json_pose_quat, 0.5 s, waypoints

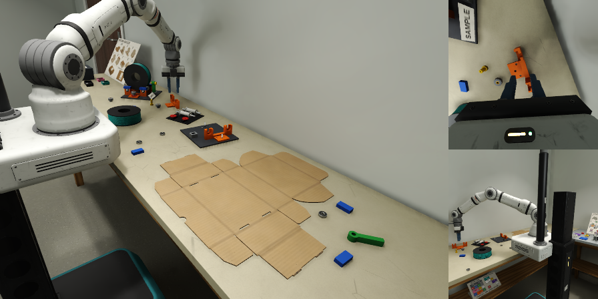R 623 415 900, 0 0 -100, 90 -44 -1, 30. Base. Camera -55 -822 1294, 57 68 -46, 78 -62 5
{"arm": {"position": [0.623, 0.415, 0.900], "rotation": [0.003, -0.848, -0.529, 0.001], "gripper": 0.030}, "base": [0.000, 0.000, 0.000]}

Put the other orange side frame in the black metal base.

{"arm": {"position": [0.627, 0.414, 0.889], "rotation": [0.003, -0.785, -0.620, 0.002]}}
